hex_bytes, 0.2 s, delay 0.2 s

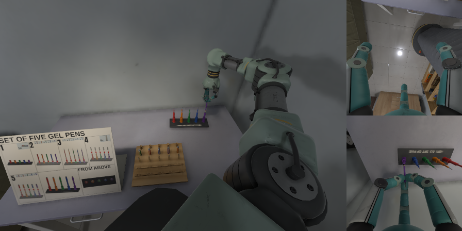R 205 474 662, 0 100 0, -87 0 49, 0, tips 0 -7 146, 9 5 147, -6 4 146. L -427 298 -37, -1 100 0, 71 1 70, 142, tips 0 82 147, 71 -41 147, -71 -41 147. Base. Head -45 42. Camera 668, 0 67 74, 100 0 0

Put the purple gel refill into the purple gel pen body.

80380B837800800800FFF800800800800800800800800800800800800800800800000800800800800800800800800800800800800800800
